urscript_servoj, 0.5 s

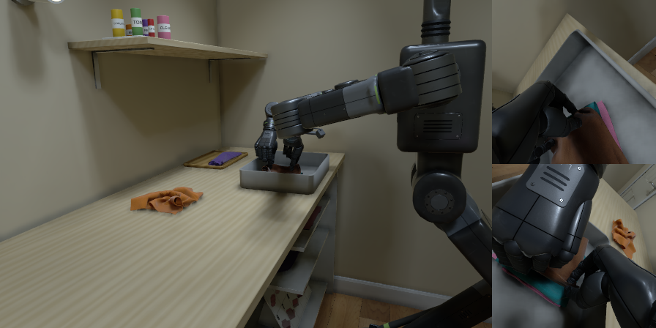R joints 79 44 -92 66 123 -67 -80, 526 -240 849, -2 0 -100, -1 100 0, 0, tips 15 34 124, 18 49 125, 6 44 66, -10 41 58, -22 41 52. L joints 76 -9 -93 68 71 -45 -13, 437 -244 849, 21 0 -98, -1 100 0, 0, tips 14 -42 125, 16 -58 125, 6 -45 65, -10 -42 57, -22 -41 52. Torso joints 295. Base. Camera 77 1053 1191, 38 -89 -24, -92 -39 -2
servoj([1.3845, 0.7672, -1.6035, 1.1508, 2.1521, -1.1619, -1.3952]) # right
rq_move(255) # right
set_thumb([0.015, 0.034, 0.124]) # right
set_index([0.018, 0.049, 0.125]) # right
set_middle([0.006, 0.044, 0.066]) # right
set_ring([-0.010, 0.041, 0.058]) # right
set_little([-0.022, 0.041, 0.052]) # right
servoj([1.3214, -0.1572, -1.6244, 1.1875, 1.2382, -0.7837, -0.2276]) # left
rq_move(255) # left
set_thumb([0.014, -0.042, 0.125]) # left
set_index([0.016, -0.058, 0.125]) # left
set_middle([0.006, -0.045, 0.065]) # left
set_ring([-0.010, -0.042, 0.057]) # left
set_little([-0.022, -0.041, 0.052]) # left
set_torso([0.295])
set_base([0.000, 0.000, 0.0000])

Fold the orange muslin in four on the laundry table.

servoj([1.3946, 0.7883, -1.6239, 1.1242, 2.1817, -1.1800, -1.4435]) # right
rq_move(188) # right
set_thumb([0.015, 0.018, 0.124]) # right
set_index([0.015, 0.075, 0.125]) # right
set_middle([0.006, 0.043, 0.074]) # right
set_ring([-0.010, 0.040, 0.065]) # right
set_little([-0.021, 0.040, 0.057]) # right
servoj([1.3155, -0.2193, -1.6167, 1.1088, 1.2497, -0.7844, -0.2528]) # left
rq_move(188) # left
set_thumb([0.015, -0.019, 0.124]) # left
set_index([0.015, -0.075, 0.125]) # left
set_middle([0.007, -0.044, 0.074]) # left
set_ring([-0.010, -0.040, 0.066]) # left
set_little([-0.021, -0.039, 0.058]) # left
set_base([0.000, 0.000, -0.0002])
